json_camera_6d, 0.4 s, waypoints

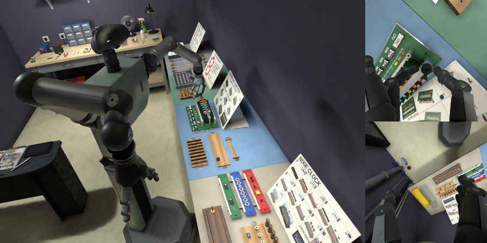R -130 218 754, 13 79 59, 34 -60 73, 126, tips 0 -75 145, 23 74 147, 0 74 147, -23 74 147. L 147 -235 2069, 13 80 59, 74 -48 48, 29, tips 0 24 145, 23 -102 130, 0 -23 147, -23 -100 131. Base. Camera 1188, -13 -79 -59
{"right": {"position": [-0.130, 0.218, 0.754], "rotation": [-0.931, -0.109, 0.347, 0.341, -0.597, 0.726], "gripper": 0.126, "thumb": [0.000, -0.075, 0.145], "index": [0.023, 0.074, 0.147], "middle": [0.000, 0.074, 0.147], "ring": [-0.023, 0.074, 0.147]}, "left": {"position": [0.147, -0.235, 2.069], "rotation": [-0.663, -0.372, 0.650, 0.737, -0.479, 0.477], "gripper": 0.029, "thumb": [0.000, 0.024, 0.145], "index": [0.023, -0.102, 0.130], "middle": [0.000, -0.023, 0.147], "ring": [-0.023, -0.100, 0.131]}, "base": [0.000, 0.000, 0.000]}

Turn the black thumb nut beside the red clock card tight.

{"right": {"position": [-0.130, 0.218, 0.754], "rotation": [-0.931, -0.108, 0.348, 0.341, -0.598, 0.725], "gripper": 0.126, "thumb": [0.000, -0.075, 0.145], "index": [0.023, 0.074, 0.147], "middle": [0.000, 0.074, 0.147], "ring": [-0.023, 0.074, 0.147]}, "left": {"position": [0.148, -0.235, 2.067], "rotation": [-0.990, 0.118, 0.076, -0.010, -0.595, 0.803], "gripper": 0.030, "thumb": [0.000, 0.024, 0.145], "index": [0.023, -0.103, 0.129], "middle": [0.000, -0.023, 0.147], "ring": [-0.023, -0.102, 0.129]}, "base": [0.000, 0.000, 0.000]}
